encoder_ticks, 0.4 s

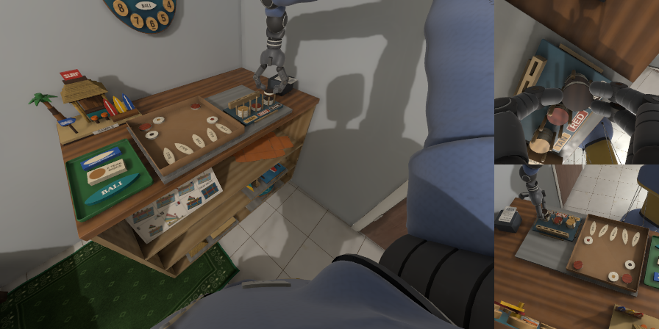R joints 125 30 -131 79 -74 33 -103, 903 -318 94, 1 0 -100, -56 -83 -1, 38, tips 0 -31 159, 15 27 159, -15 32 161. Torso joints 461. Base. Camera 133 -23 454, 65 -15 -74, -23 -97 0
3470,2385,560,2944,1202,2422,877,38,0,-31,159,15,27,159,-15,32,161,461,0,0,2048

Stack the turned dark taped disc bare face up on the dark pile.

3457,2389,559,2952,1216,2411,862,23,0,-25,157,15,25,158,-15,24,157,461,0,0,2048
